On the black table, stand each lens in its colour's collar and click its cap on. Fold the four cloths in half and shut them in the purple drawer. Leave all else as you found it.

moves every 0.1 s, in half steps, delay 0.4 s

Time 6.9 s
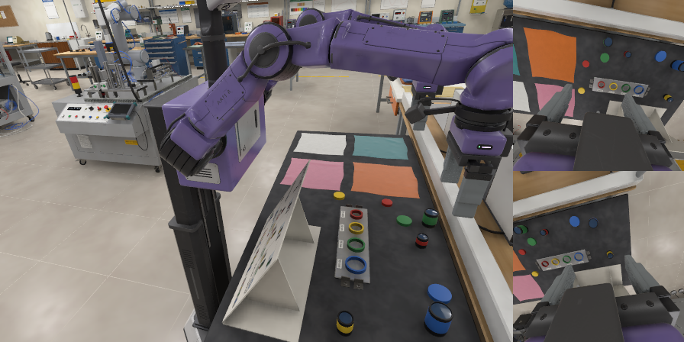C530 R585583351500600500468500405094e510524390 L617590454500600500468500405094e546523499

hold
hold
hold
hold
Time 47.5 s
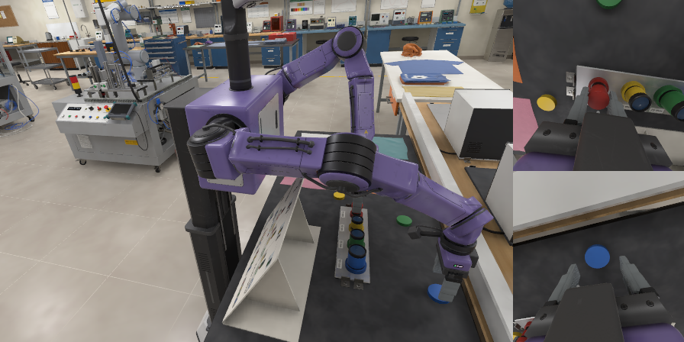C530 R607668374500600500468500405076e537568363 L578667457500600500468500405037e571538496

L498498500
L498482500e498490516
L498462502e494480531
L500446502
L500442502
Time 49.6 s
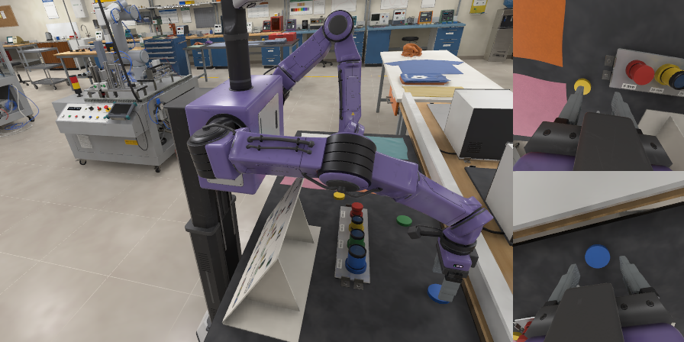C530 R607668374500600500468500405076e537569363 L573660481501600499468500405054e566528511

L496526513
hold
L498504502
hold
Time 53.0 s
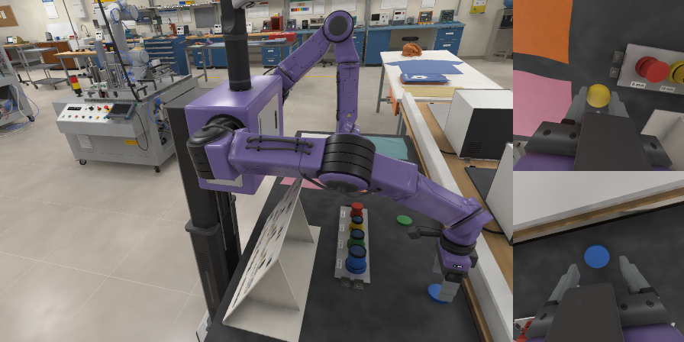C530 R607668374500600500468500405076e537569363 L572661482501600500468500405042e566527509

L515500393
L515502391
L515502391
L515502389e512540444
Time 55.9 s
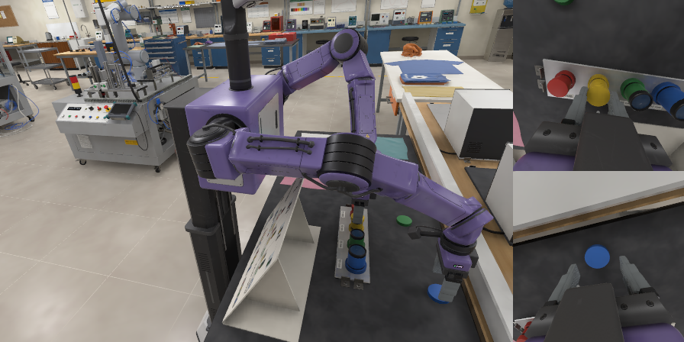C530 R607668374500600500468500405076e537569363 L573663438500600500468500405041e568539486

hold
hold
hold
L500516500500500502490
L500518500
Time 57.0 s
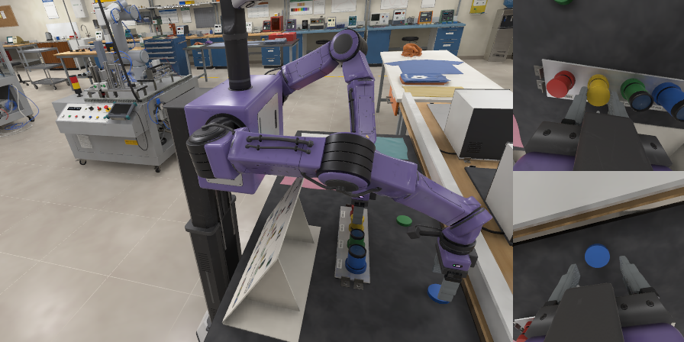C530 R607667374500600500468500405076e537569363 L573664438500600500468500405041e568539485

L500504500
L500498500e503500508
L500492500e503498510
L500486500e502496512
Le499494508
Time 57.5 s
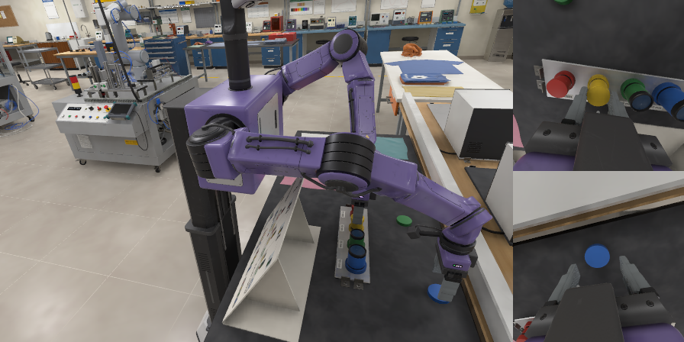C530 R607668374500600500468500405076e537569363 L573664438500600500468500405041e568539485

hold
hold
hold
hold
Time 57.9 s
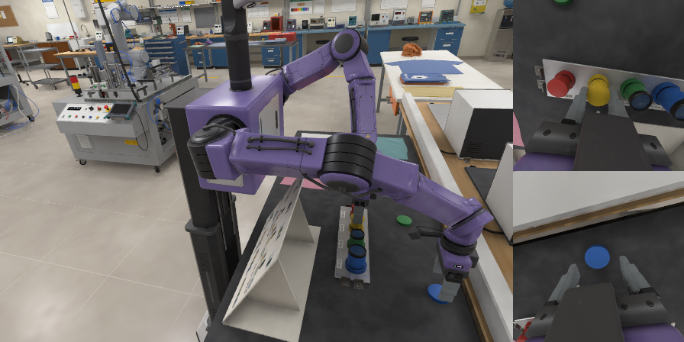C530 R608668374500600500468500405076e537569363 L573663438500600500468500405041e569539486

L500502500
L500504500
L500508500
L500508500500500500518
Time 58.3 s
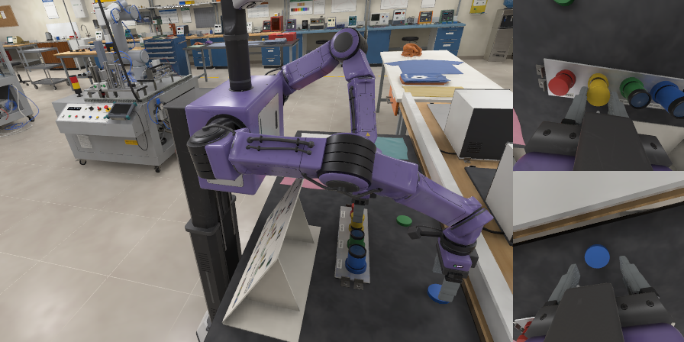C530 R607668374500600500468500405076e537569363 L573662438500600500468500405041e568539487

hold
L498504500
hold
L500500500
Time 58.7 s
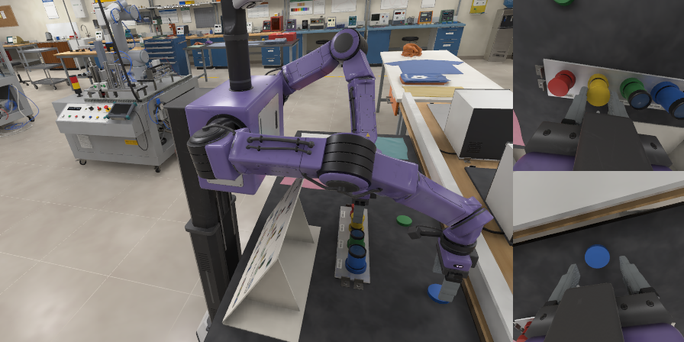C530 R607668374500600500468500405076e537569363 L573663438500600500468500405042e569539487

L500486502
L502472502
L500460502
L500458502
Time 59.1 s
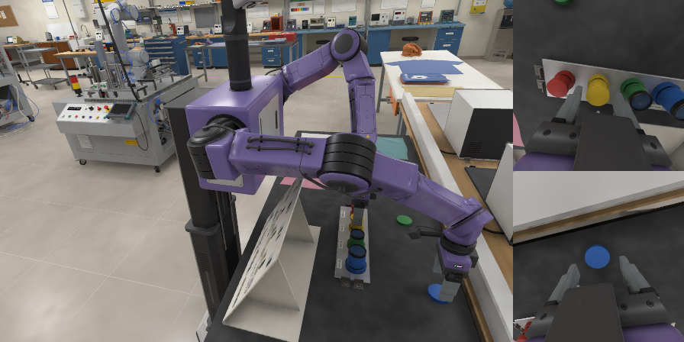C530 R607668374500600500468500405076e537569363 L573663438500600500468500405059e569539486

L500468500
L500480500
hold
hold
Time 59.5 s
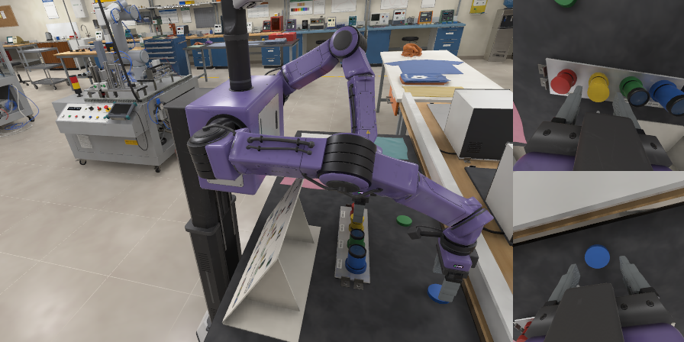C530 R608668374500600500468500405076e537569363 L573660439500600500468500405059e568537488

hold
hold
L538504509500500500507e519516520
L577508516e533530536
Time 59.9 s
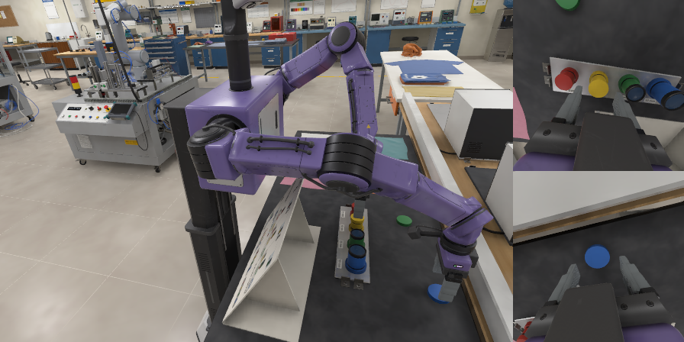C530 R607668374500600500468500405076e537569363 L573656439500600500468500405059e567535490

L612512523e543544549
L627514527e543550549
L631514528e539552545
L629512528e536556539
L629512528e531558534
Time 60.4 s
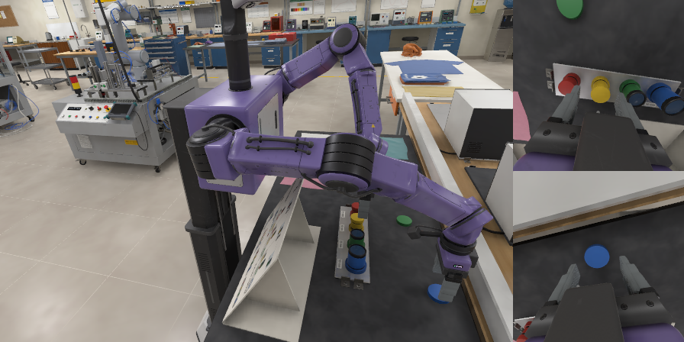C530 R607668373500600500468500405076e537569363 L579657440500600500468500405066e569536492

L625516527e528560524
L600534522e524562511
L569554515e520562497
L542570508e516564488
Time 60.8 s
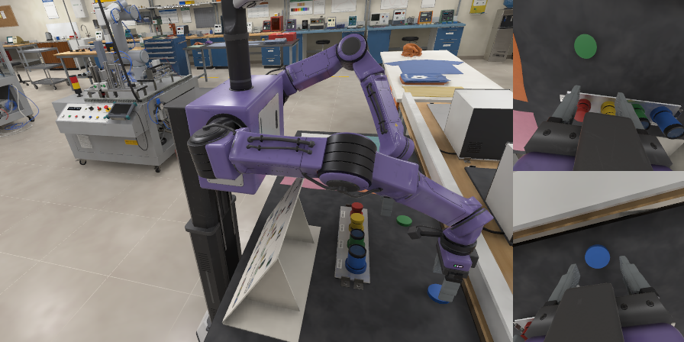C530 R608668374500600500468500405076e537569363 L599659443499600500468500405066e576544499

L527574504
L516556502
hold
L504514501500500498500
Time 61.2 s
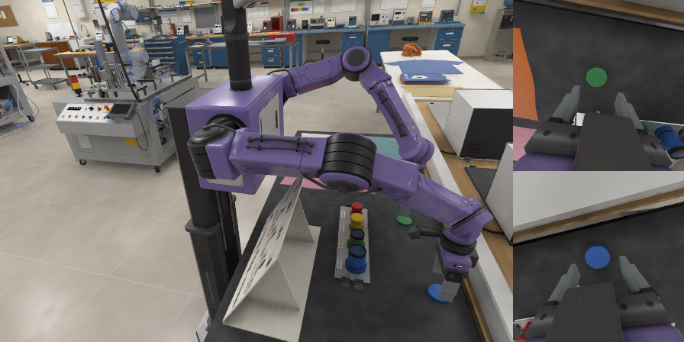C530 R608668374500600500468500405076e537569363 L613664447499600500468499405066e580554502

hold
hold
L498500500
hold
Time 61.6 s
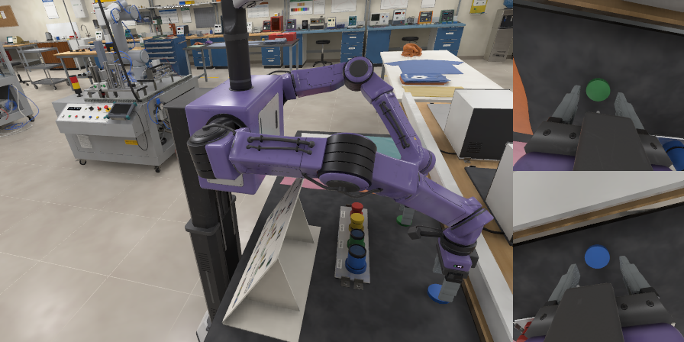C530 R608668374500600500468500405076e537569363 L616672447499600500468500405066e581562500

L500508500
L500518500
L500528500
L500530500
L500522498
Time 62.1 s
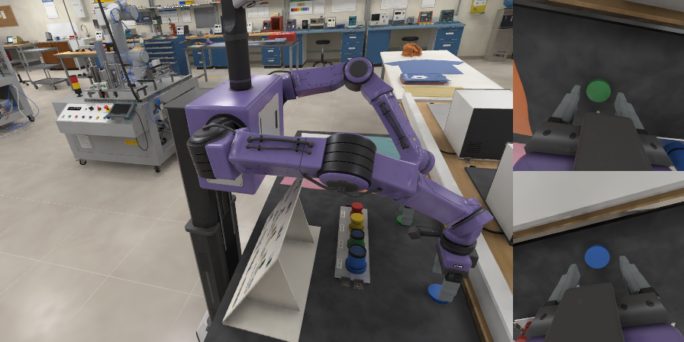C530 R607668374500600500468500405076e537569363 L616673447500600500468500405066e581562499

hold
hold
hold
hold
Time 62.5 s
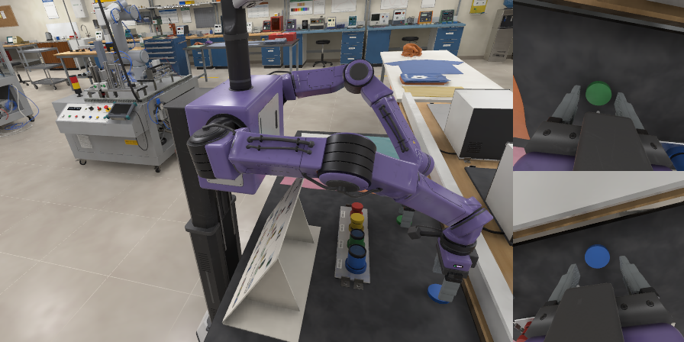C530 R607668374500600500468500405076e537569363 L616676447500600500468500405066e581564499

L500500500500500500494
hold
L500500500500500500494
hold
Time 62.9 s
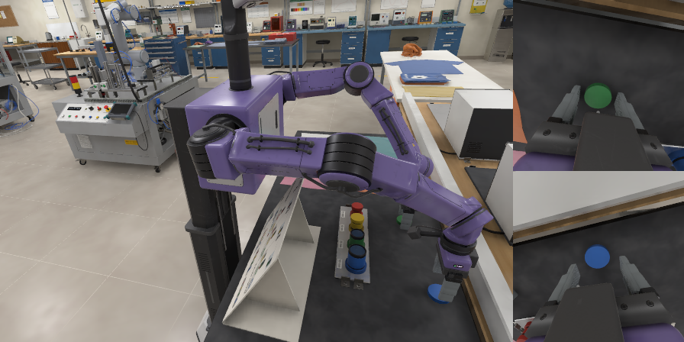C530 R607668374500600500468500405076e537569363 L616678447500600500468500405066e581565498

L500500500500500500494
hold
L500500500500500500494
hold
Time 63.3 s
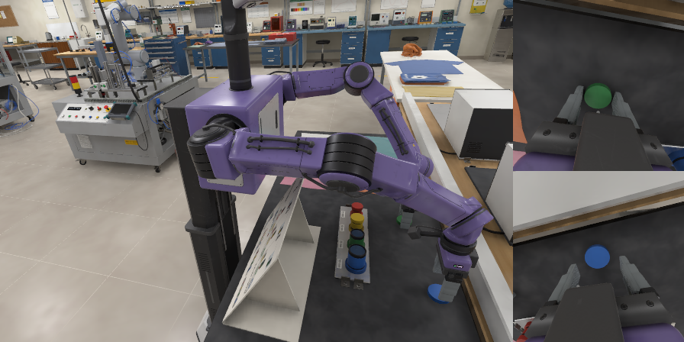C530 R607668374500600500468500405076e537569363 L616678447500600500468500405056e581566498

L500498500500500500494
hold
L500498502500500500494
hold
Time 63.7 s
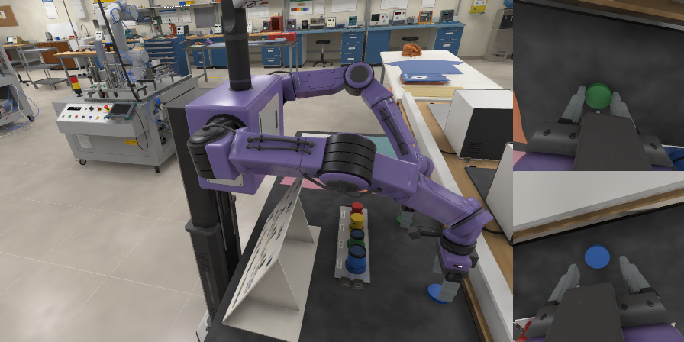C530 R607668374500600500468500405076e537569363 L616678447500600500468500405047e581566498

hold
L498500500
L498496498
L494474497
L491448495
L487426494e492446517
L482418490
L464426477
L446440463
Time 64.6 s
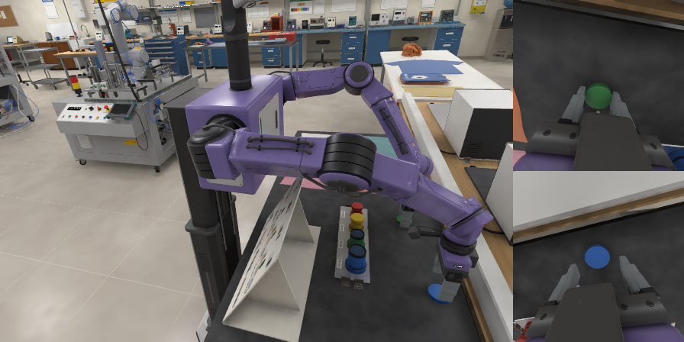C530 R608668374500600500468500405076e537569363 L616677447500600500468500405047e581565498

L433452453
L426458448
L424460446e477460469
L422464444e477464467
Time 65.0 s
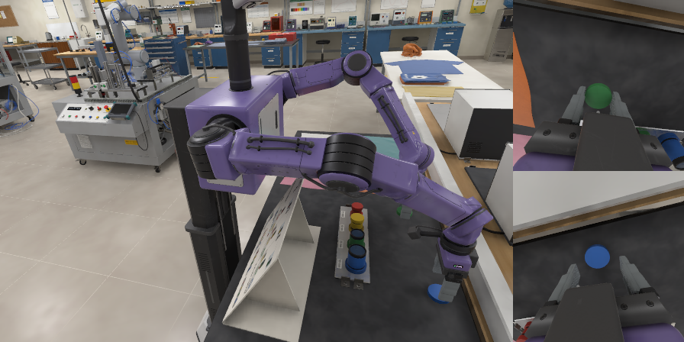C530 R607668374500600500468500405076e537569363 L614665445500600500468500405047e580556500

L417474441e476470459
L412484436e473476449
L408494432e472484441
L403498429e469488438
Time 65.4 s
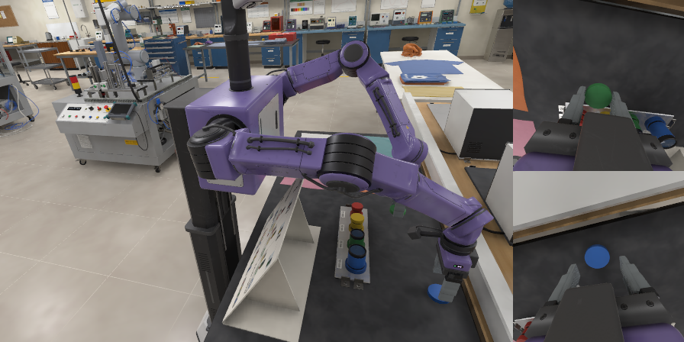C530 R607668374500600500468500405076e537569363 L603658438500600500468500405047e576548496

L403500429
L408500432
L433500453
L460500471
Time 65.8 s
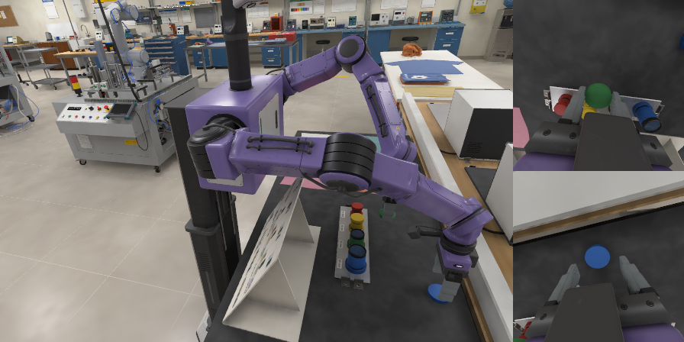C530 R608668374500600500468500405076e537569363 L590655429500600500468500405047e572544489

L482500488
hold
hold
hold
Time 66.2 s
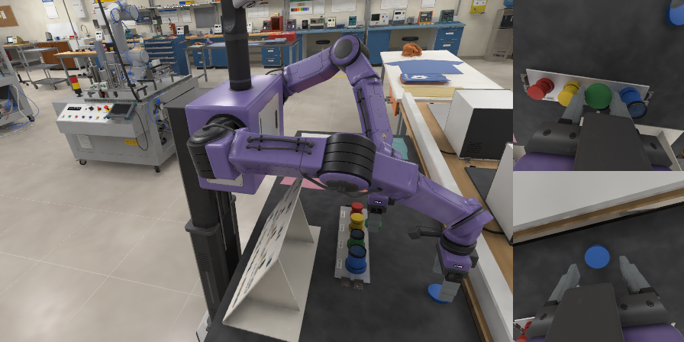C530 R607668374500600500468500405076e537569363 L576655418500600500468500405047e567543479

L486504504
L473510508
L459516512
L458518514
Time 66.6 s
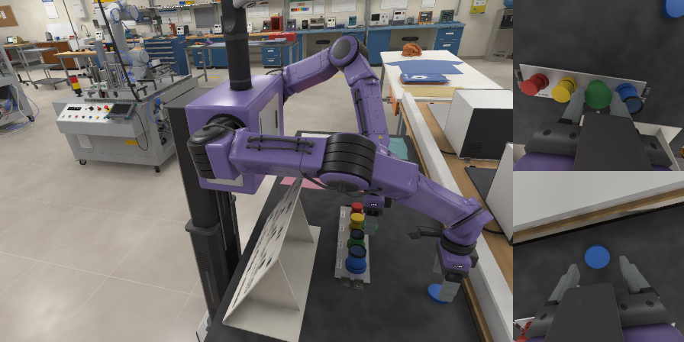C530 R608668374500600500468500405076e537569363 L574655417500600500468500405047e566543478

L465518511
L477516507
L488514504
L492514501e504510497
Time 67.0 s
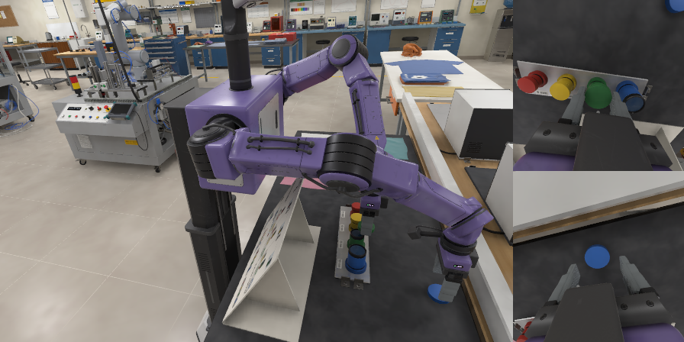C530 R608668374500600500468500405076e537569363 L571656418500600500468500405047e565542477

L496512501
L496510501
L500508500
L500508500
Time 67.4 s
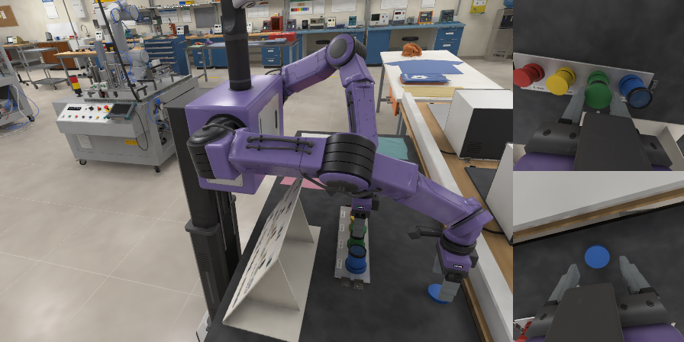C530 R607668374500600500468500405076e537569363 L567659419500600500468500405047e564541475

L500508500
L500508500
L500508500
hold
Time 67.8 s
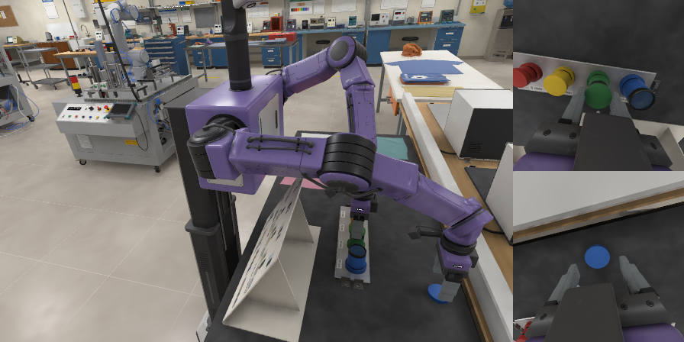C530 R607668374500600500468500405076e537569363 L566661419500600500468500405047e564543475

L500506500
hold
hold
L500508500500500500490
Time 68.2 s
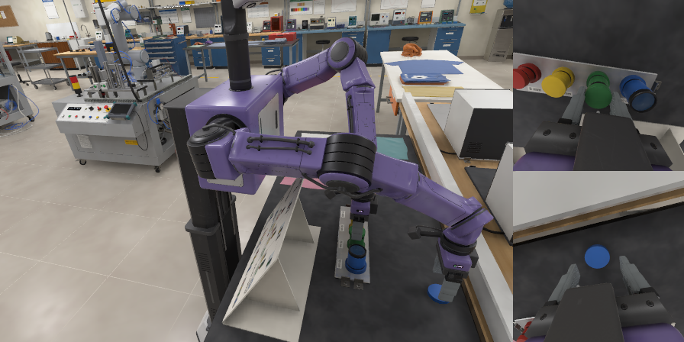C530 R607668374500600500468500405076e537569363 L566662419500600500468500405047e564543474

L500510500
L500512500
L500514500
L500512500
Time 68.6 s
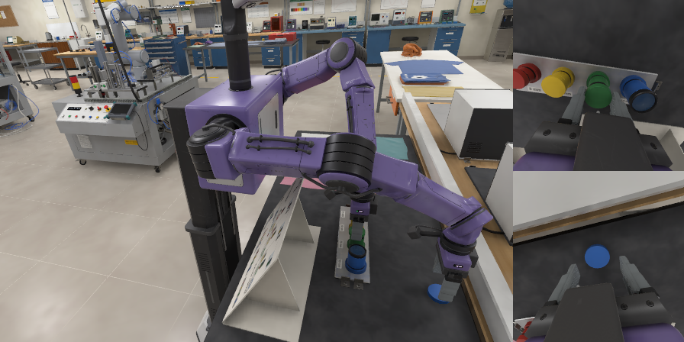C530 R607668374500600500468500405076e537569363 L566662419500600500468500405047e564544474

L498514500
L498516500
L498518500
hold
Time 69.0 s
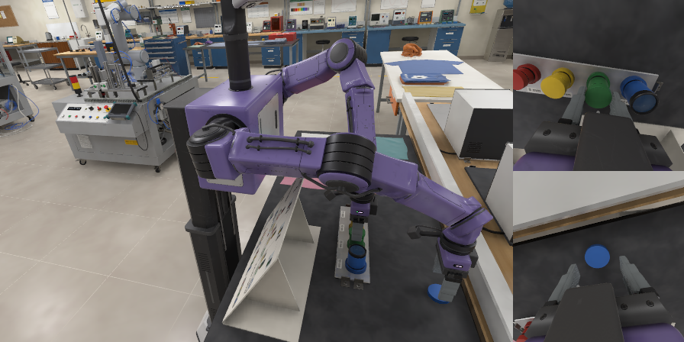C530 R607668374500600500468500405076e537569363 L566663419501600500468501405047e564544474

hold
hold
L498510498
L498506498
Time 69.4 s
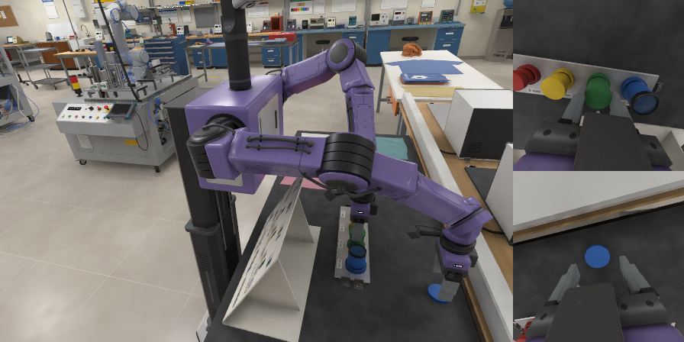C530 R607668374500600500468500405076e537569363 L567663419501600500468500405047e564544474

L496500499
L496496499
L496490499
L498486500
hold
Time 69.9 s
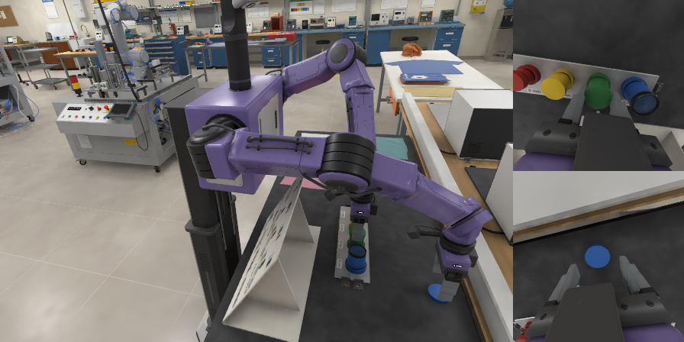C530 R607668374500600500468500405076e537569363 L567663419501600500468500405047e564544474

hold
hold
hold
hold
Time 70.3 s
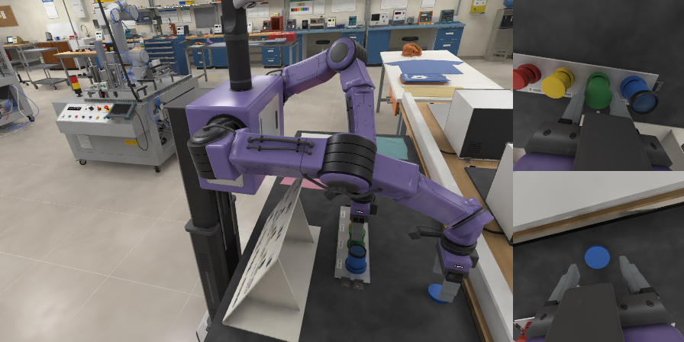C530 R608668374500600500468500405076e537569363 L566662419501600501468501405047e564544474

R500508500 L500500500
R500514500 L500504500
R500522500 L500506500
R500524500 L500508500500500500517
R500526502
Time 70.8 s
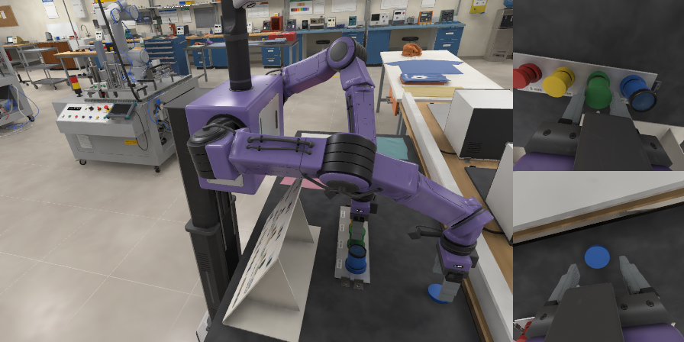C530 R608668374500600500468500405076e537569363 L566661419500600500468500405047e564543474

R500524502 L500500500
R500526502 L500484500
R500526502 L500468500
R500526500 L500452500
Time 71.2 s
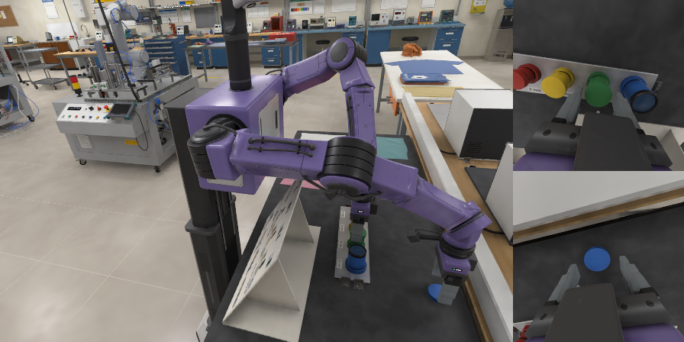C530 R608671373500600500468500405076e537571364 L567662419500600500468500405064e564543474

R500524500 L500448502e500470528
R500518500 L500460502
hold
L500490500
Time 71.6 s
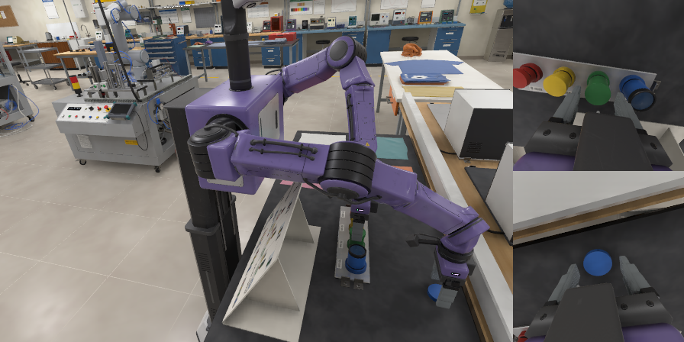C530 R608675374500600500468500405076e538573365 L567660419500600500468500405064e564543474

hold
hold
hold
R498500500500500500494
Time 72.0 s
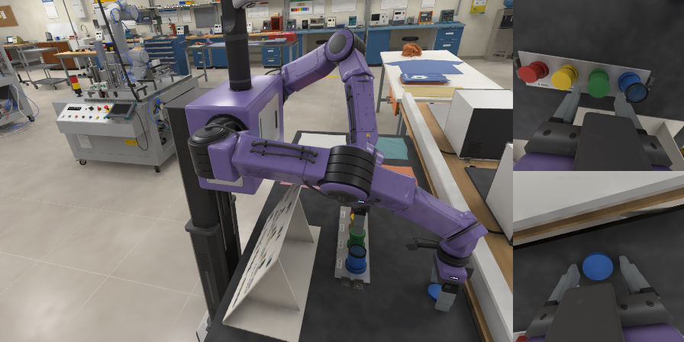C530 R608677374500600500468500405076e538576366 L567654419500600500468500405064e564539478

hold
R500500500500500500494
hold
R500500500500500500494
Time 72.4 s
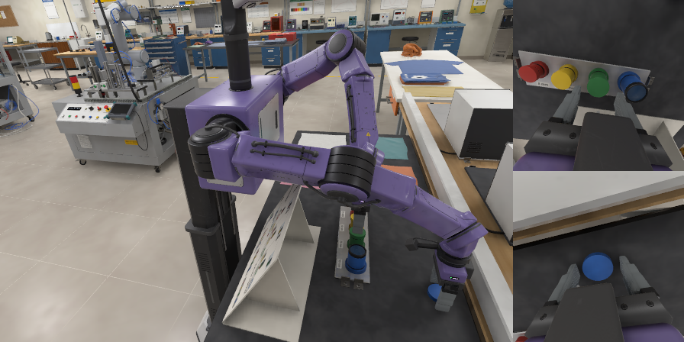C530 R608677374500600500468500405074e538576366 L567654419500600500468500405064e564539478

hold
R500500500500500500494
hold
R500500500500500500494
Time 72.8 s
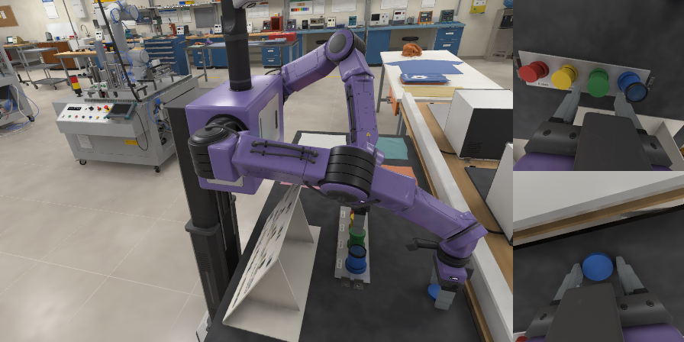C530 R608677374500600500468500405058e538576366 L567654419500600500468500405064e564539478

hold
R500500500500500500494
hold
hold
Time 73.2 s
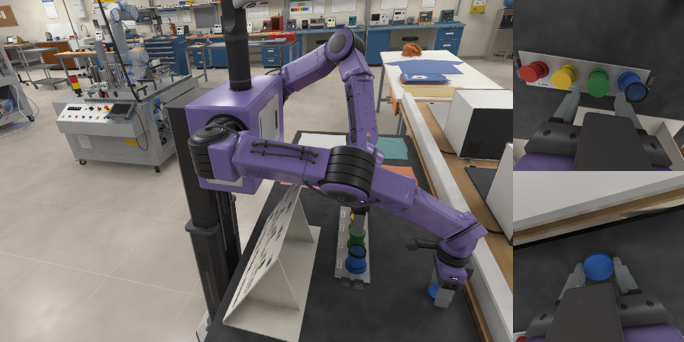C530 R608678374500600500468500405053e538576366 L567654419500600500468500405064e564539478

R494474503 L510486525
R490446503 L519470548
R486422504e482432472 L528458571
R481414507 L529452579
R470422514 L530450583
R458434520 L530452585e505464592
R449444525 L532454597
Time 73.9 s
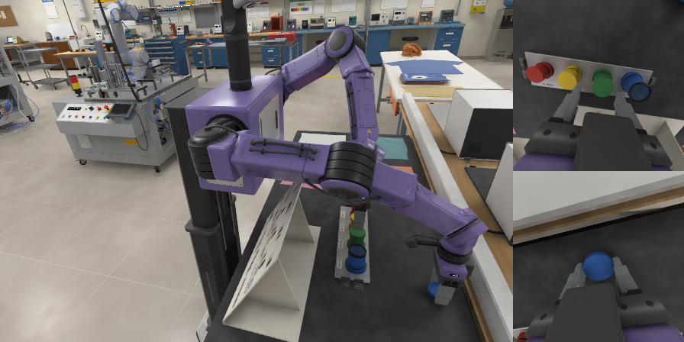C530 R607674374500600500468500405053e538573365 L568652423500600500468500405064e564537480

R444448530 L532456613
R440448533 L532458627
R438452535 L529460633e482472632
R435464537 L529462635
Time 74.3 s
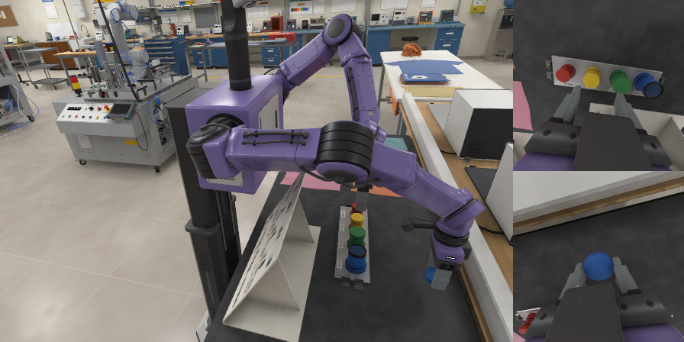C530 R603662376500600500468500405053e535562361 L573644435501600500468500405064e565530492

R429480540e473450496 L529462635
R425492545e478458499 L531462635
R424498547e480462503 L529462635
R424500549e483462508 L529460635
